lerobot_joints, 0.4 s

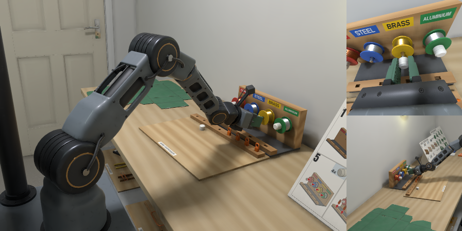R joints -20 45 90 -145 29 -26, 714 183 888, 94 4 -34, 5 -100 0, 21. Torso joints 402. Base. Camera -4 -639 1314, 40 84 -37, 90 -43 2
{"j1.pos": -20.1, "j2.pos": 44.6, "j3.pos": 90.4, "j4.pos": -144.6, "j5.pos": 29.0, "j6.pos": -25.9, "grip.pos": 22, "t1.pos": 402.1, "forward.pos": 0.0, "left.pos": 0.0, "turn_left.pos": 0.0}

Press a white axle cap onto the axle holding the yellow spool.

{"j1.pos": -19.7, "j2.pos": 45.9, "j3.pos": 87.7, "j4.pos": -143.8, "j5.pos": 27.8, "j6.pos": -27.1, "grip.pos": 0, "t1.pos": 402.2, "forward.pos": -0.1, "left.pos": 0.0, "turn_left.pos": 0.0}
